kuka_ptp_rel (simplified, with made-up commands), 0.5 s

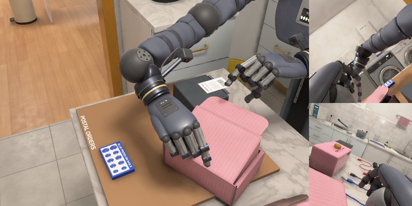R joints 78 0 -38 23 96 -73 -56, 706 29 121, -11 46 -88, 39 84 38, 27, tips 15 17 124, 15 76 125, 6 43 74, -10 40 66, -21 39 59. L joints 51 36 -59 130 7 -58 55, 524 0 170, 59 -37 -72, -61 38 -70, 43, tips 15 -7 125, 15 -87 125, 6 -43 74, -10 -40 66, -21 -39 59. Torso joints 628. Base. Camera 1041 251 574, -54 -56 -63, -71 71 -2

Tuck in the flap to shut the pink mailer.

R: PTP_REL {A1 -2.47, A2 -0.53, A3 -0.03, A4 1.36, A5 -0.62, A6 1.47, A7 -0.53}
R: GRIP(27.6)
L: PTP_REL {A1 -0.10, A2 0.37, A3 0.15, A4 -0.18, A5 0.22, A6 0.54, A7 0.07}
L: GRIP(42.3)
SET_base({forward 0.0, left 0.0, turn_left -0.04})
